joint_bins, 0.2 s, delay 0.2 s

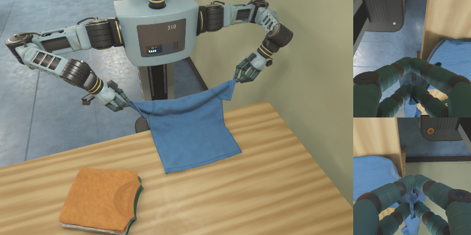R joints 116 99 -111 142 -66 76 42, 295 -214 973, -2 50 -87, -100 0 2, 0, tips 19 -1 131, 19 8 133, -19 8 133, -19 -8 133. L joints 112 110 -105 133 -64 88 26, 294 300 975, -1 -50 -87, 100 1 -2, 0, tips 19 4 131, 19 -5 133, -19 -7 133, -19 7 133. Torso joints 660. Base. Camera 839 -173 1567, -57 19 -80, 30 95 1

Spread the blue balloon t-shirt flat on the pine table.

121 123 123 124 127 126 128 0 128 128 128 128 128 128 128 128 128 128 128 128 121 124 123 126 124 126 127 0 128 128 128 128 128 128 128 128 128 128 128 128 128 128 128 128
